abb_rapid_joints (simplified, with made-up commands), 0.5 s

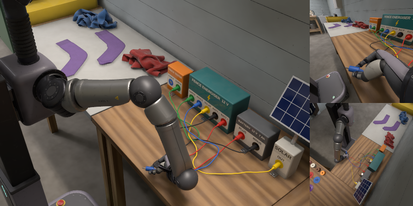R joints 126 50 -43 88 -136 84 70, 256 -376 37, -37 64 -67, 86 51 0, 8, tips 11 19 105, 14 40 105, 6 38 53, -8 36 47. Torso joints 760. Base. Camera -262 -984 974, 51 59 -63, 76 -65 0
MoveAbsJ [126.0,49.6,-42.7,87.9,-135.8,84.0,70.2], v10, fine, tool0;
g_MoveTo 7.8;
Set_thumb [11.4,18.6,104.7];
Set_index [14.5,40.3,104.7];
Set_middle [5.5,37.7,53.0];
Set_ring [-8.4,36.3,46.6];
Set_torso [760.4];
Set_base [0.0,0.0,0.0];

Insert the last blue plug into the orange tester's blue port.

MoveAbsJ [144.3,40.5,-49.5,118.3,-105.7,65.4,70.4], v300, fine, tool0;
g_MoveTo 0.0;
Set_thumb [14.4,32.6,101.7];
Set_index [16.5,29.3,99.7];
Set_middle [5.5,37.7,52.0];
Set_ring [-8.4,36.4,46.5];
Set_base [0.2,0.1,0.0];
